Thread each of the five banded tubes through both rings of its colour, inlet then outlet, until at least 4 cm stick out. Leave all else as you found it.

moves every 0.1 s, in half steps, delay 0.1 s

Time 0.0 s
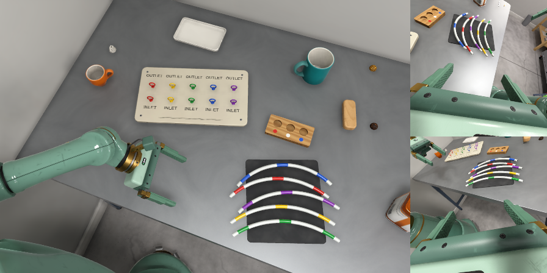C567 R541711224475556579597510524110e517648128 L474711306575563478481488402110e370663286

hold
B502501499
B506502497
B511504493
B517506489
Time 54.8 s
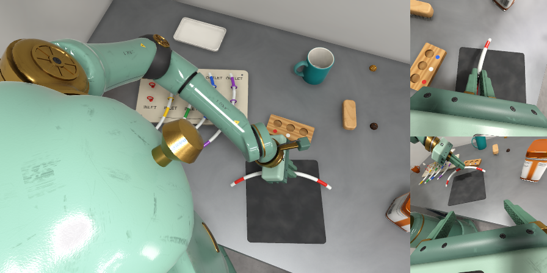C567 R568711241489556582599510507110e528648151 L547721315554584492484500401008e464650357

L416454529501488496500
L401480536501486496500
L395496538501484498500
L395502538501484498500
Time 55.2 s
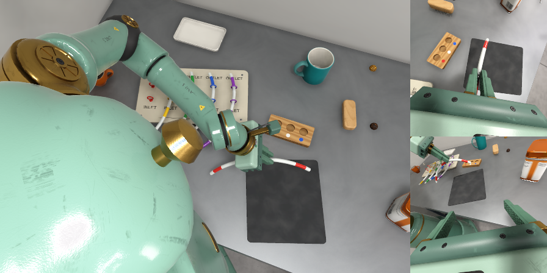C567 R568711241489556582599510507110e528649151 L529713321556583497494501400008e448645366

L393502537501484498500
L393502537501484496500
L393502537501484496500
L393500537501484498500
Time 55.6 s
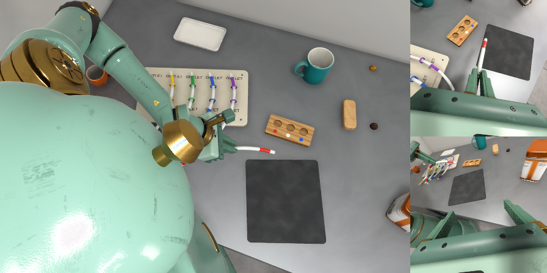C567 R568711241489556582599510507110e528649151 L506713329558581504506501400008e428639370

L393500536499484498500
L393500536501484496500
L393500537501484496500
L393500536501484498500
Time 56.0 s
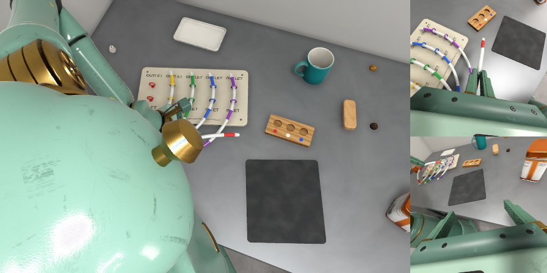C567 R568711241489556582599510507110e528649151 L483713337559580512518501402008e412627372

L395500536501486498500
L395500538501484496500
L393500537501484496500
L393500536501484496500
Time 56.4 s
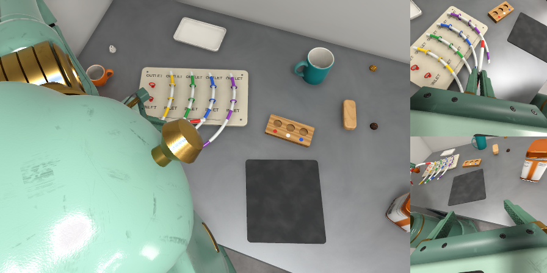C567 R568711241489556582599510507110e528648151 L460713345558579519530501405008e404614373

L395500536501484496500
L395502536499486498500
L394510534499488498500
L403518530501488498500
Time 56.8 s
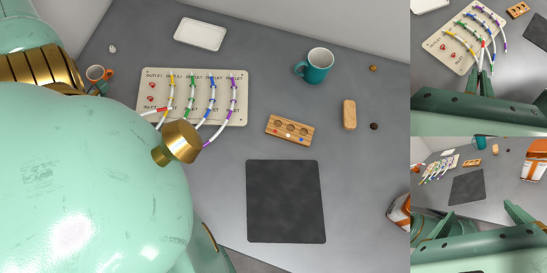C567 R568711241489556582599510507110e528649151 L437713353558578525540500408008e402607374

L442530509500478500500
L482542489500468500500
L510554480502468501500
L519562482501474502500
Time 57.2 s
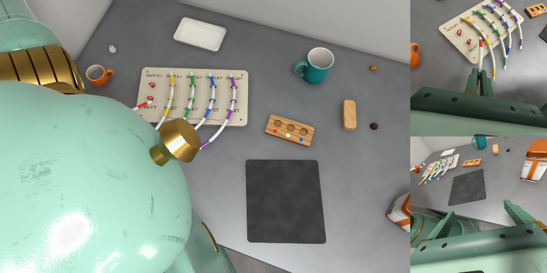C567 R568711241489556582599510507110e528648151 L427720354554577535555499416008e399613371

L517564490499482502500
L512560495500490500500
L509546498500494500500
L505530497
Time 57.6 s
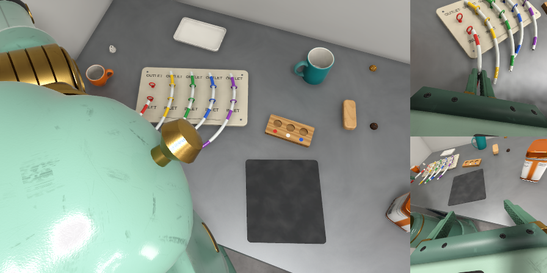C567 R568711241489556582599510507110e528648151 L430734352549577541564500423008e398627365

L502514499499498502500
hold
hold
hold
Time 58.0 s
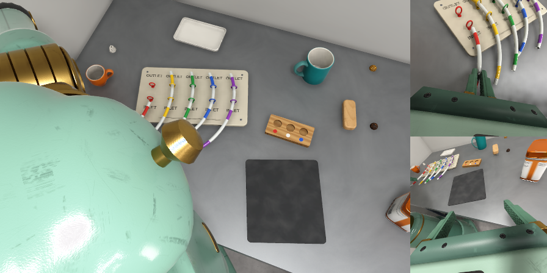C567 R568711241489556582599510507110e528648151 L430737352548577541565500424008e399631363

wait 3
L505498505500496500500
L510498511498490499500
L513498514500488500500
L513500514500490500500
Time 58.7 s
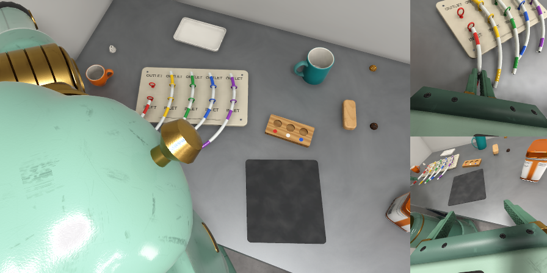C567 R568711241489556582599510507110e528648151 L432736354546578543569500427008e399630363

L514500516500488500500
L516498519500486500500
L517498521500484500500
L519498524500482500500
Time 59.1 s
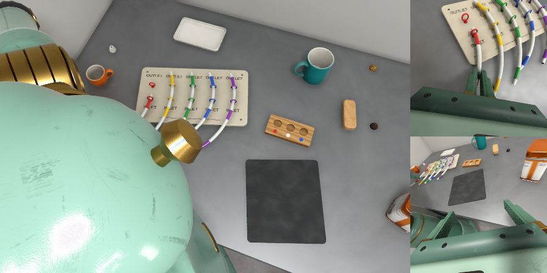C567 R568711241489556582599510507110e528648151 L435736357542578547575500434008e400631364

L518498526500482500500
L516498525500482500500
L515498523500484500500
L513498520500486500500
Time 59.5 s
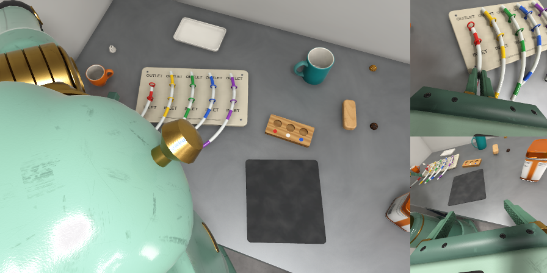C567 R568711241489556582599510507110e528648151 L439736363535578552583500445008e401631364

L514498524498484501500
L515496529498482501500
L516496533498478501500
L515498537498478501500
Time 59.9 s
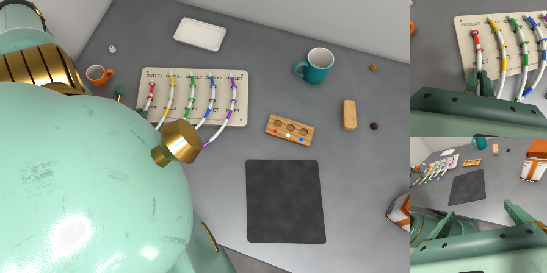C567 R568711241489556582599510507110e528648151 L442736368528579555590500455008e403631365

L513498535498478501500
L510496532498480501500
L506496524498486501500
L504498516498492499500
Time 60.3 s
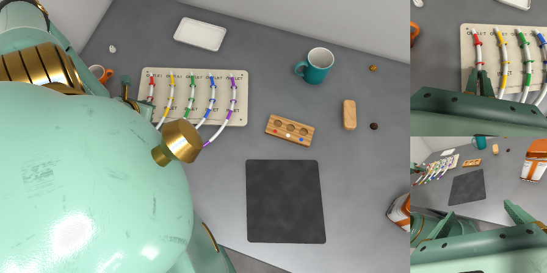C567 R568711241489556582599510507110e528648151 L445735376518580557595500470008e404630367

L502500507500496500500
hold
hold
L500500500500500500522
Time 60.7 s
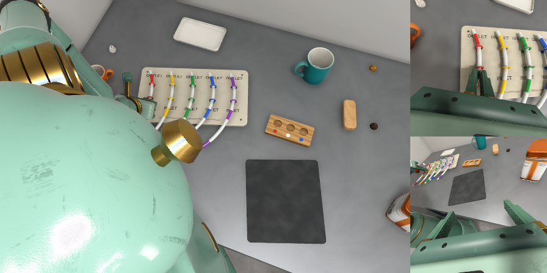C567 R568711241489556582599510507110e528648151 L445735377516580557596500472008e405630367

hold
hold
hold
L499496498
L497478495
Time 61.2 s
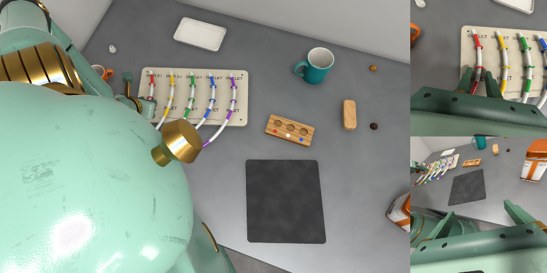C567 R568711241489556582599510507110e528648151 L445735377516580557596500472030e405630367

L496458491500500500514
L494438482
L491426471500500500540
L489428462500500500533
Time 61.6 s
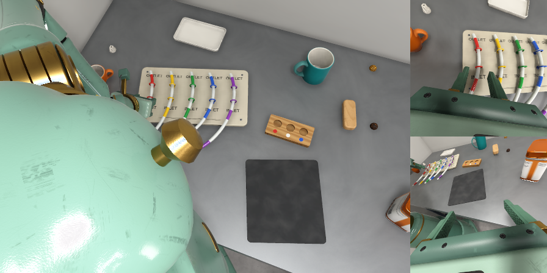C567 R568711241489556582599510507110e528649151 L444727375516580557596500472044e404624370

L489440458500500500530
L488452461
L490462468501500498509
L494474476
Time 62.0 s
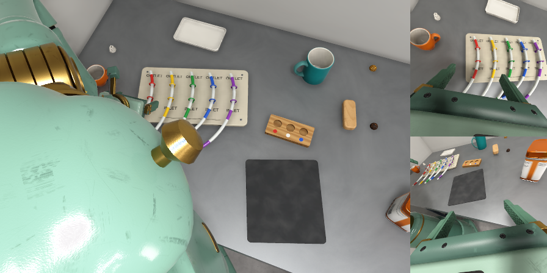C567 R568711241489556582599510507110e528649151 L442714366516581557596500472100e402616372

L496484484
hold
L499498498
hold
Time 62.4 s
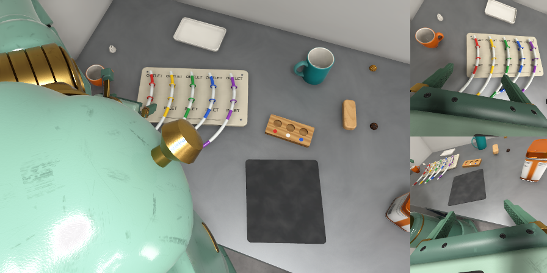C567 R568711241489556582599510507110e528648151 L441710363517580557596499472110e402614372

hold
hold
hold
hold
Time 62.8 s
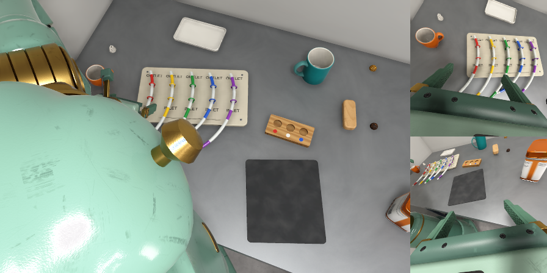C567 R568711241489556582599510507110e528648151 L441710362517580557596499472110e402614372

hold
hold
hold
hold
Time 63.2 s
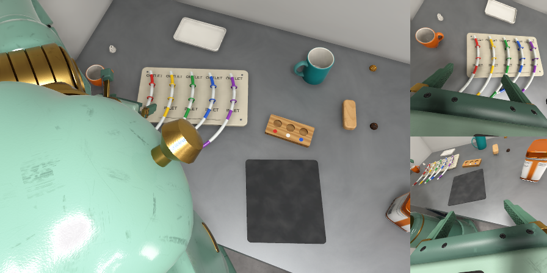C567 R568711241489556582599510507110e528648151 L441710363517580557596499472110e402614372

done
